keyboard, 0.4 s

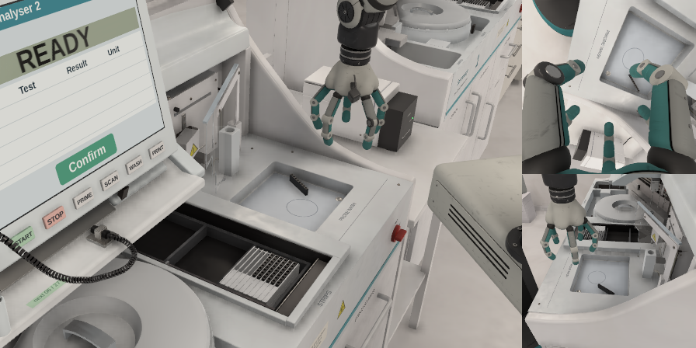R 201 601 1177, 0 100 -1, -50 1 86, 109, tips 0 -67 147, 57 -19 147, 35 48 147, -35 48 147, -57 -19 147. Camera 792, 2 52 85, 100 -4 0

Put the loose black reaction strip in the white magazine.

> a20 f23 w9 e41 x31 thumb 0 11 0 index -13 5 0 middle -8 -11 0 ring 8 -11 0 little 13 5 0
